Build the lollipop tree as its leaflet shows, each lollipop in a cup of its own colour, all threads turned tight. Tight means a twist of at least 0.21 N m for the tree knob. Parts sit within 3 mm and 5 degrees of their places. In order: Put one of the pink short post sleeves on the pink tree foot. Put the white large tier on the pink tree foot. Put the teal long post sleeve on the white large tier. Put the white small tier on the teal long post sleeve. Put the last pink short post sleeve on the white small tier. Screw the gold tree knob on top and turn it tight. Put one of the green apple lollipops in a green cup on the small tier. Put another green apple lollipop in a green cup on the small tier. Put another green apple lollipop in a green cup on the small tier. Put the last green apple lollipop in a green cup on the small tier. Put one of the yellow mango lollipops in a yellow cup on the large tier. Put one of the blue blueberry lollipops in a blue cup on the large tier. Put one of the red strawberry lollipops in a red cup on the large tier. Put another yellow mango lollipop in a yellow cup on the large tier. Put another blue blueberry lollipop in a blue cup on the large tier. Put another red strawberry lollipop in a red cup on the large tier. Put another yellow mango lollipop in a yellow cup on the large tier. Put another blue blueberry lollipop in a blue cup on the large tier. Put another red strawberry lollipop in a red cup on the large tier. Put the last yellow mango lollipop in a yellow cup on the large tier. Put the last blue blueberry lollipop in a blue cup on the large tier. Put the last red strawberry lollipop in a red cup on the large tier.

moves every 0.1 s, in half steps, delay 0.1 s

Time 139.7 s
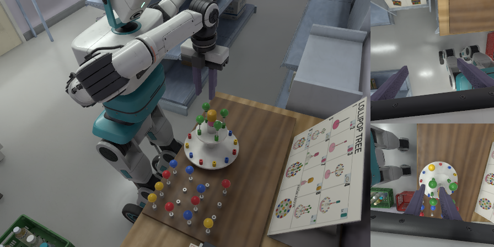C547 R508637411501600500584499446037e454578360 L516642514500600500460500408128e509607582

R467512409498518502500
R469532411498520502500
R470548418500520500500
R472560426500520500500e446540458
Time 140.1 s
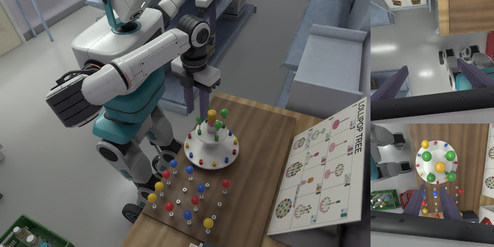C547 R501641391501600500575499434040e441583349 L516642514500600500460500408128e509607582

R475566431500520502500e453538467
R478572439500518502500e460540471
R482582450500518502500
R486586463500518500500
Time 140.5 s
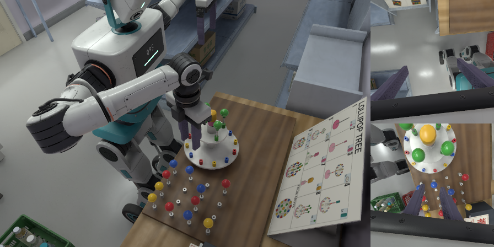C547 R495657376500600501565500424040e430593340 L516642514500600500460500408128e509607582

R492584478500516500500
R498570489498512500500
R501550496498506500500
R500528500500502500500
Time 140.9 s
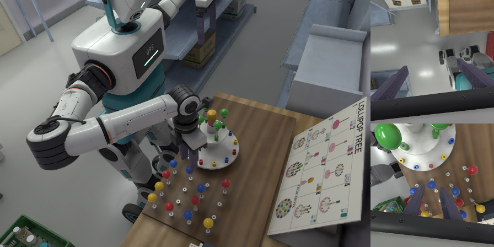C547 R494673372500600500557500418040e427601337 L516642514500600500460500408128e509607582

R498512502
R500502500
hold
hold
R500512502
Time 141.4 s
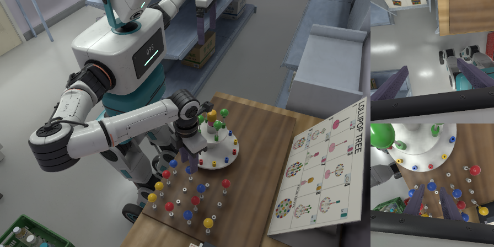C547 R494677372500600500556500417040e428603336 L516642514500600500460500408128e509607582

R500526502e504502501
R500534502e506502501
R500532500
R500528500
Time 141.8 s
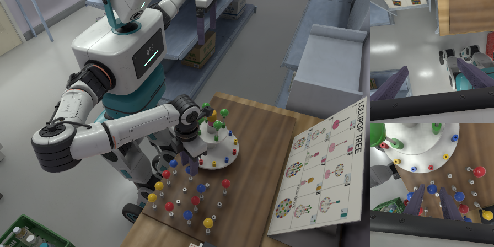C547 R494682372500600500556500417040e429603336 L516642514500600500460500408128e509607582

R500520500
R500510500
hold
hold
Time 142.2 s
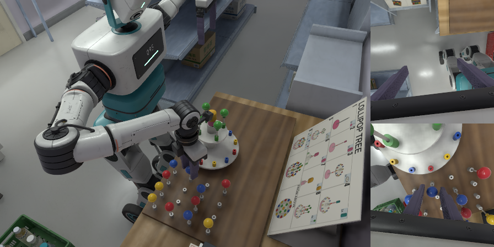C547 R494686372500600500556500417040e429605336 L516642514500600500460500408128e509607582

R500500500500500500481
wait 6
R500500500500500500493
R500500500500500500504
hold
hold
hold
hold
R500478500
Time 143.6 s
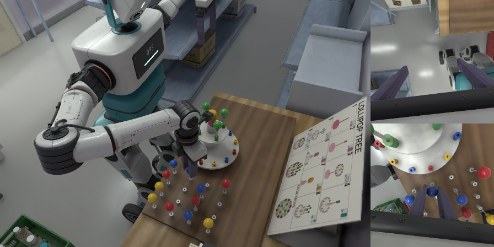C547 R494686372500600500556500417027e429605336 L516642514500600500460500408128e509607582

R500454500500502500500
R500436502500510500500
R499424508500518500500
R495422532500526500500
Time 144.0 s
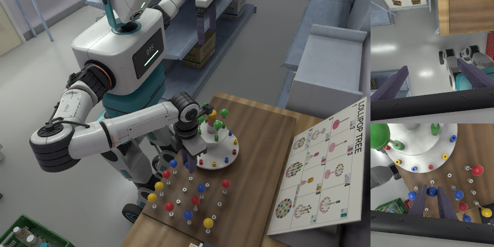C547 R494677372500600500553500415027e428602337 L516642514500600500460500408128e509607582

R490430557500530502500e515452519
R486448581500532502500e526448525
R485466597500534500500e535452530
R489478602502534500500e543454536
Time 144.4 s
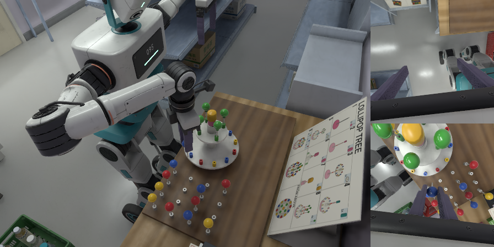C547 R492662384500600500533500406027e431593340 L516642514500600500460500408128e509606582

R495482601502534500500e549452543
R507484599502532500500e556452550
R520486593502528500500e561456557
R540492574502526500500
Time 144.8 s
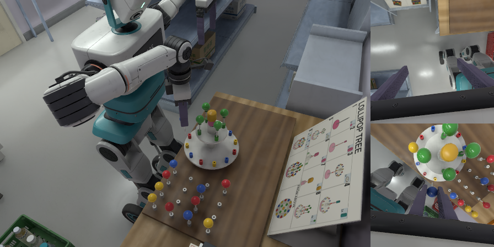C547 R491658406500600499508499400027e442582350 L516642514500600500460500408128e509607582

R554504554502526500500
R545528534502526498500
R527550519502522498500
R513550506502514498500
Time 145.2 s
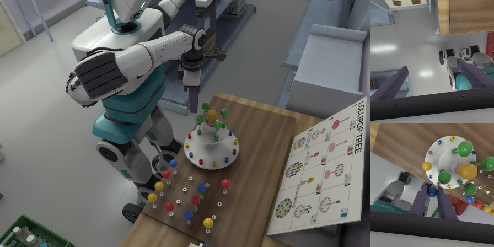C547 R500658419499600500490500400027e455577361 L516642514500600500460500408128e509607582

R504540501500506498500
R500522500
hold
hold
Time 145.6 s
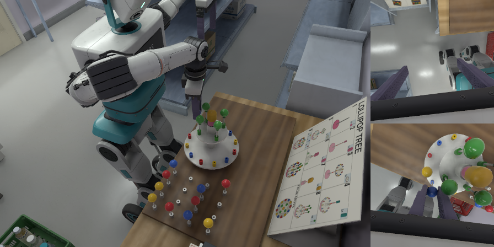C547 R502668420500600500481500402027e458580362 L516642514500600500460500408128e509607582

hold
R498504498
R498506498
R498504500
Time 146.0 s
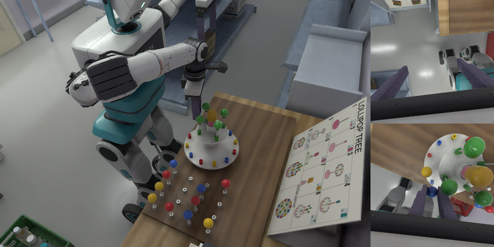C547 R502668420500600500481500402027e458580362 L516642514500600500460500408128e509607582

R498502500
R500508500
R500518500
R500524500
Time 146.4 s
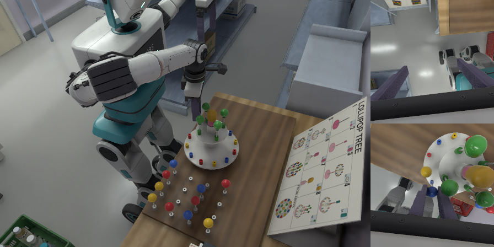C547 R502670420500600500481500402027e458580362 L516642514500600500460500408128e509607582

R500526500e507502505
R500516500
hold
hold
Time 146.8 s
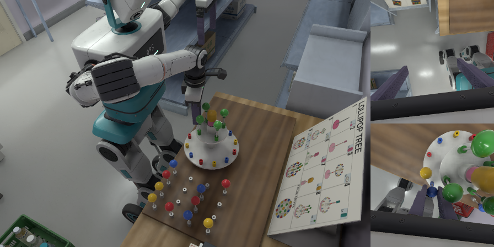C547 R502674420500600500481500402027e460581362 L516642514500600500460500408128e509607582

R500500500500502500510
hold
hold
hold
hold
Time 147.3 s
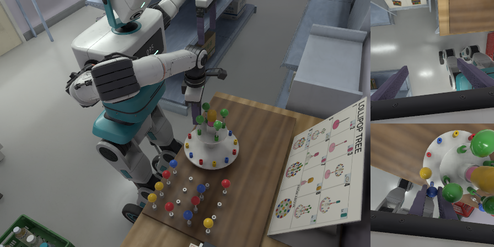C547 R502674420500600500480500402036e460581362 L516642514500600500460500408128e509607582

hold
R500496500
R500478500
R500452500500498500500
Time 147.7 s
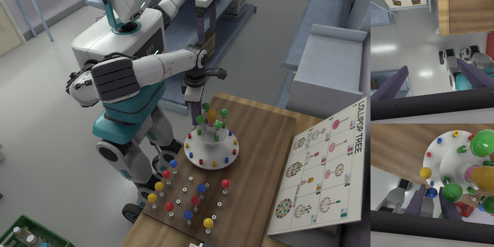C547 R502674420500600500480500402037e460581362 L516642514500600500460500408128e509607582

R500426500500494500500
R500408500500490500500
R500400498500486502500
R503400494500484502500
